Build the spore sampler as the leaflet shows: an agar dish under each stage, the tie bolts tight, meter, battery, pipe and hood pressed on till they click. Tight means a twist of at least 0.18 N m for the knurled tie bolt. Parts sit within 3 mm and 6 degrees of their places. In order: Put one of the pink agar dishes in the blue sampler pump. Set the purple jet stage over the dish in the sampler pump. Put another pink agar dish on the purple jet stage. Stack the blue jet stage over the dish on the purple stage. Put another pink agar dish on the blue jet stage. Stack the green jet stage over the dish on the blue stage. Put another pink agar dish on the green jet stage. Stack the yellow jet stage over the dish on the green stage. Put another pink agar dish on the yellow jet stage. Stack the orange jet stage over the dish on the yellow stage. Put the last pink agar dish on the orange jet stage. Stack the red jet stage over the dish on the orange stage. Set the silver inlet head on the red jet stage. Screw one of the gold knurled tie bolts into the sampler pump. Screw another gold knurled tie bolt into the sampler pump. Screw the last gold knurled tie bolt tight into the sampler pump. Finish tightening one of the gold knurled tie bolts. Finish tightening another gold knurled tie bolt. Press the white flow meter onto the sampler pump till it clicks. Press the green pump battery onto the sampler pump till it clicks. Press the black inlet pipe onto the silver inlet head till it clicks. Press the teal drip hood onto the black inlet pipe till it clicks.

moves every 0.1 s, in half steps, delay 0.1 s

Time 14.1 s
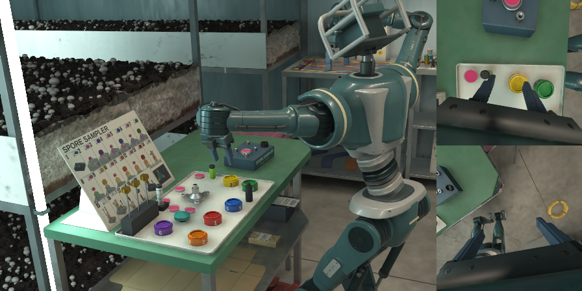C520 R609616785499600499571501570110e681575765 L491679702519595525581500441058e489614614

L447500398498474499504
L448502399498474499500
L445502399499474502500
L444504398499474502500
L445506399500474500504
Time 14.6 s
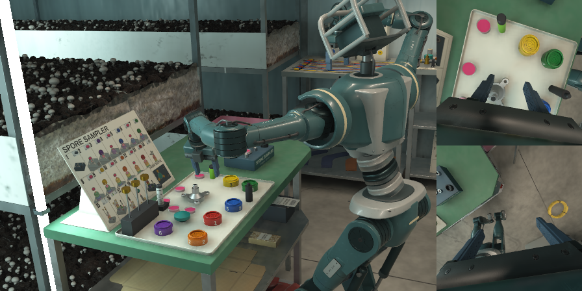C520 R609616785499600499571501570110e681575765 L477680675512595529593500462062e500620590

L447510400498474499500
L447512398498474499500
Re500500500 L447514400500474500500e540524463
L445516399499474502504e536524469
L445516399499474502500e531518476
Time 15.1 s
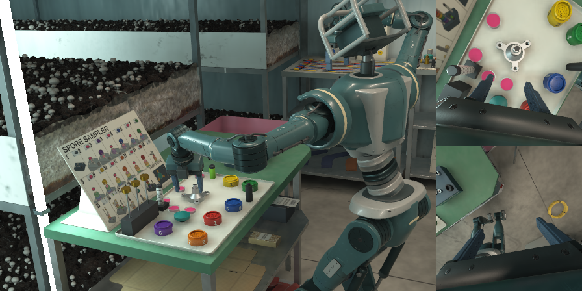C520 R609616785499600499571501570110e681575765 L463682648505595531599500486066e512626577

L448516399500474500500e523512482
L449514402500474500500e517508488
L453514410499476502503e512504491
L463510430499482502500e505504496
L474506451500488500500
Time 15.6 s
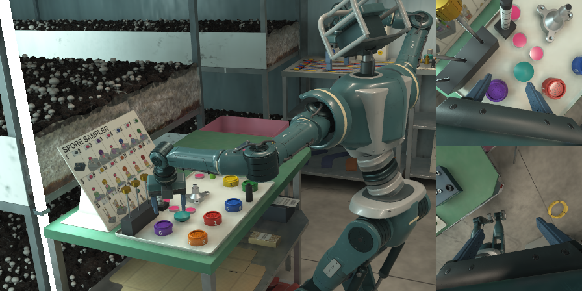C520 R609616785499600499571501570110e681575766 L449686622497595531600500509073e518629572

L485502476
L496502492497498500500
hold
hold
hold
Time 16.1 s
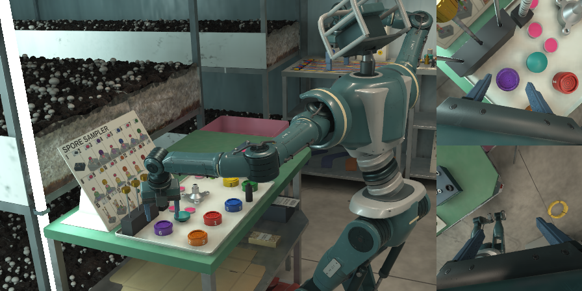C520 R609616785499600499571501570110e681575766 L445687616495595530599500515073e518629572

L498512503500500500497
L496524505503500500500
L496530505
L498530503500500500497
L499526502
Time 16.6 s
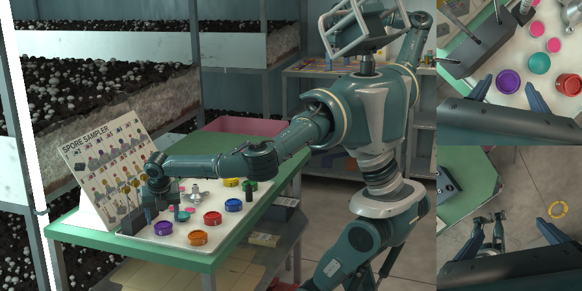C520 R609616785499600499571501570110e681575766 L445691616496595531599500515070e517629573

L500522500
L500514500
hold
L500500500
L500500500500500500497
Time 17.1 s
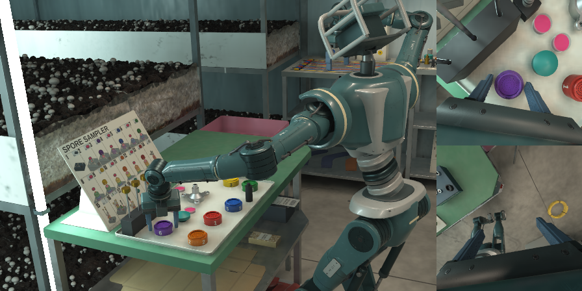C520 R609616785499600499571501570110e681575766 L445695617496595530599500515067e516628573

hold
L500500500500500500497
hold
L500500500500500500497
hold
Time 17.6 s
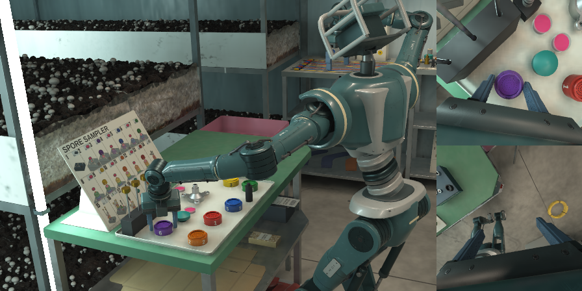C520 R609616785499600499571501570110e681575766 L445695617496595530599500515061e516628573

L500500500500500500497
hold
L500500500500500500497
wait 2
L502480504500498500500
L508460513502496501497
L523448540500492500500
L536450565500488500500e514510491
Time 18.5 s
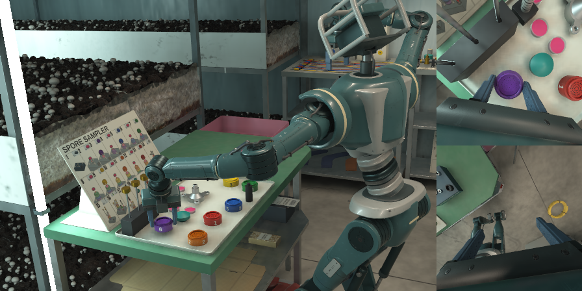C520 R609616785499600499571501570110e681575766 L445691618495595531599500516058e517629572

L548460586500484500500e509510494
L552474594500480500500
L554480598501480498500
L556482599501480498500
L557482598501480498500
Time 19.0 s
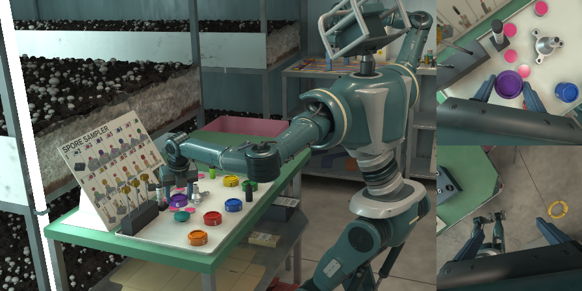C520 R609616785499600499571501570110e681575766 L458682639490595529595500530058e518629572

L557484598500482500500
L556488599500480500500
L556492599501478498500
L556496599501478498500
L556498599501480498500
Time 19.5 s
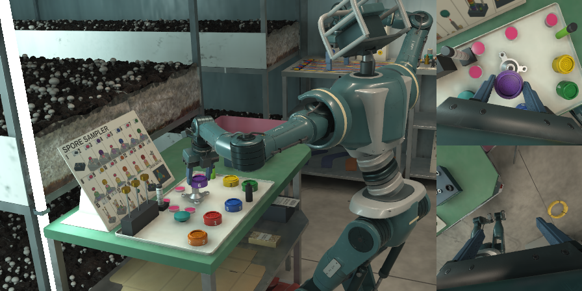C520 R609616785499600500571501570110e681575766 L471679663486595527589501545058e508624580

L556498599502480501500e442468581
L559498599502480501500e443462592
L559496599501478498500
L557498598501478498500
L556498599501480498500
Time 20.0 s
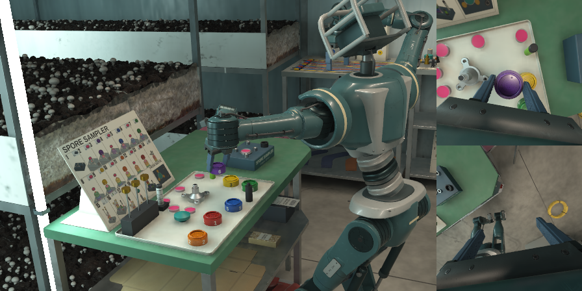C520 R609616785499600499571501570110e681575766 L488678691480595524578500562058e493615603

L556498599500480500500e475472631
L557496600500480500500e487474635
L559496599500478500500e499480634
L559498599501478498500e510488627
L557498598501480498500e521494623
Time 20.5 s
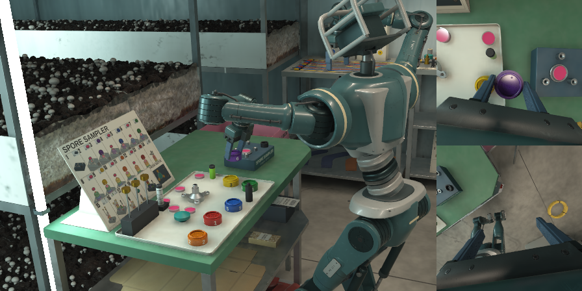C520 R609616785499600500571501570110e681575766 L503678717476595520565501576058e487609638

L555498594502482501500e531494618
L553498587502484501500
L543498570501486498500
L528498549501490498500
L512500524
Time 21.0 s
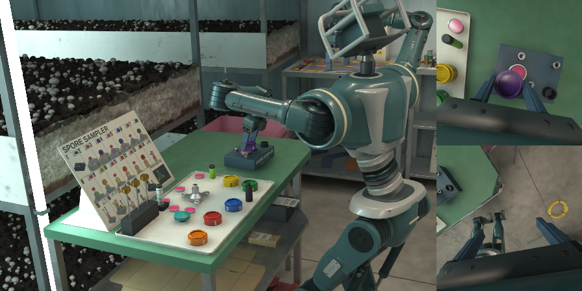C520 R609616785499600499571501570110e681575765 L517678740474595516552500586058e495608667

hold
L500498500
hold
hold
hold
L488508506
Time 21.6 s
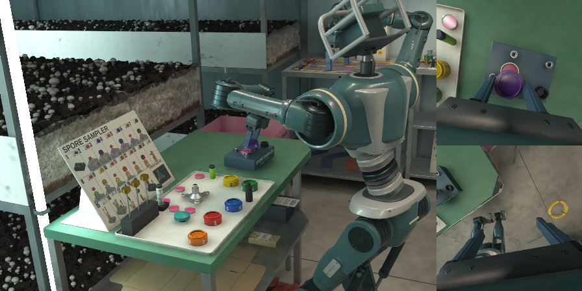C520 R609616785499600499571501570110e681575765 L519678743473595516550500587058e497608671

L479514512
L476520512
L477522510
L485522506
L495520504
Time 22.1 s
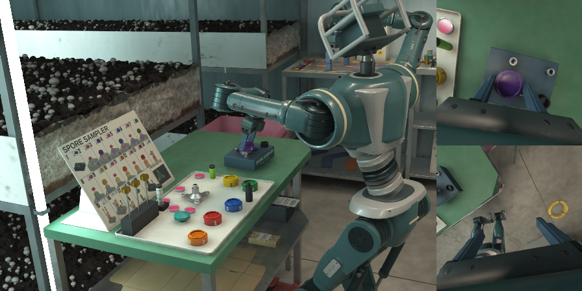C520 R609616785499600499571501570110e681575765 L515681746474595516550500587058e496611671

L500516500
L500514500
hold
hold
hold
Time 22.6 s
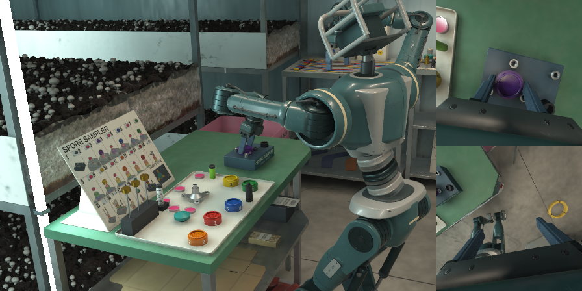C520 R609616785499600499571501570110e681575765 L513685746473595516550500587058e496613672

L500502500
L501500498500500500508
hold
L500500500
hold
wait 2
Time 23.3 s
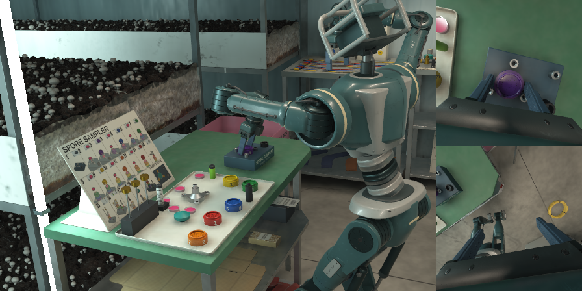C520 R609616785499600499571501570110e681575765 L513685746473595516550500587066e496613672

L498480499
L494462495500498500500
L478458486500488500500
L462468474500478500497
L443482462500468500500
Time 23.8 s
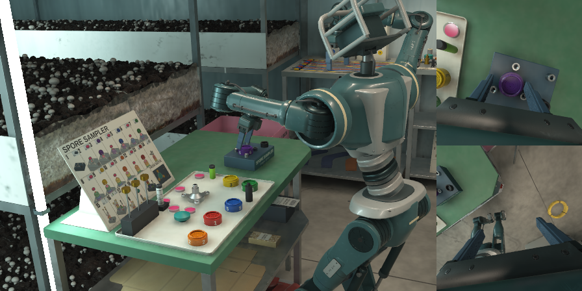C520 R609616785499600499571501570110e681575765 L510678744472595514545500589066e496610670

L432496457500464500500
L431504456498462499500e486496465
L437506458500460500497
L438506459500460500500
L435510456499462502500
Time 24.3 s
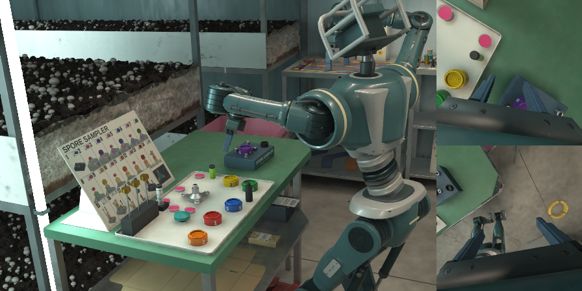C520 R609616785499600499571501570110e681576765 L494678733469595504513499599060e492609660

L434512455499462502500
L434510455500462500496
L435508456500462500500
L435512456500462500500
L442528461500466500500
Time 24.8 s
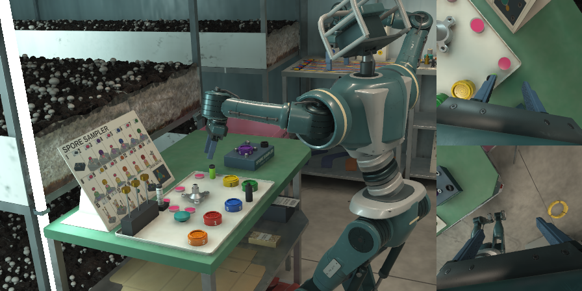C520 R609616785499600499571501570110e681575765 L476680722470595493478500598056e489611652

L451544466500472500500
L468548479500482500500
L484542488500490500500
L495524496
L499508502
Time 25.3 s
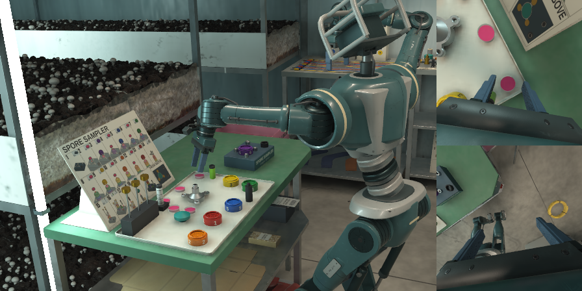C520 R609616785499600499571501570110e681575765 L467691715472595488460500592056e488617650

hold
hold
hold
L503512500499500502497
L506522502
L506528502
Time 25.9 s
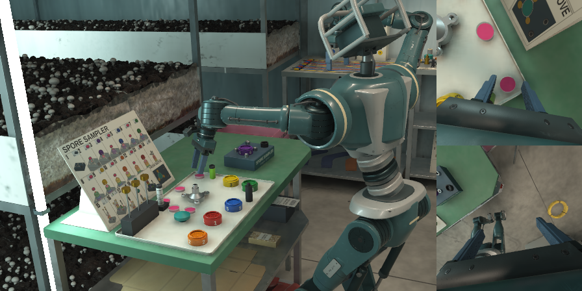C520 R609616785499600499571501570110e681575765 L467692716471595487460500592053e488618650

L503524502500500500497e502504511
L502514501
L500504500500500500497
hold
L500500500500500500497
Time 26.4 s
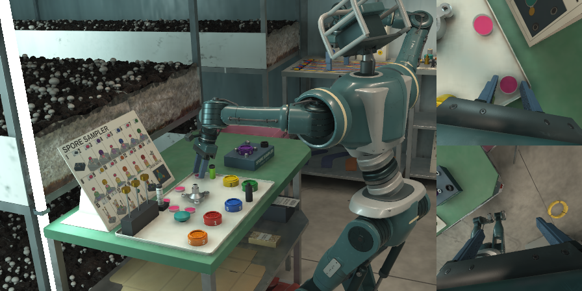C520 R609616785499600499571501570110e681575766 L468696716471595487460500592047e488619652

hold
L500500500500500500497
hold
L500500500500500500497
hold
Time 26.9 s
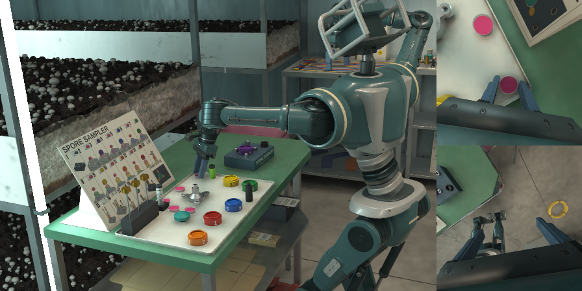C520 R609616785499600499571501570110e681575766 L468696716471595487460500592038e488619652

L500500500500500500497
hold
hold
L500500500500500500496
L500500500500500500508
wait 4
L502480501
L506456505
L525434516500506500500
L545426526500512500500
